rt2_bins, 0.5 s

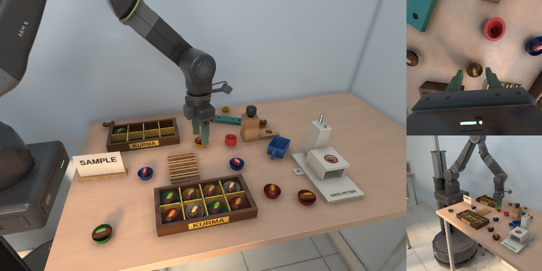R 580 84 835, 0 0 -100, 26 -97 0, 53. Base. Camera 475 -540 1286, 15 80 -58, 98 -20 -2

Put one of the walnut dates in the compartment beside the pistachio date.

0 128 128 121 128 128 128 132 128 128 128
